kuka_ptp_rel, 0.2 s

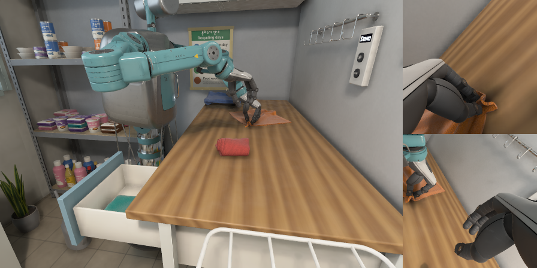R joints 57 73 -48 120 74 -45 10, 506 -260 1007, 22 16 -96, 79 55 27, 28, tips 15 25 124, 21 68 126, 5 68 126. L joints 91 6 -107 83 46 -67 89, 549 -30 861, -1 1 -100, -100 7 1, 0, tips 14 -34 125, 21 -50 125, 8 -49 125. Torso joints 291. Base. Camera 487 -1004 1163, -17 92 -36, 98 18 -2

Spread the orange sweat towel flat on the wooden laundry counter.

R: PTP_REL {A1 -0.06, A2 0.05, A3 -0.01, A4 0.07, A5 -0.05, A6 0.07, A7 0.05}
R: GRIP(28.0)
L: PTP_REL {A1 -0.72, A2 -1.78, A3 0.17, A4 -1.73, A5 -0.23, A6 -0.18, A7 0.08}
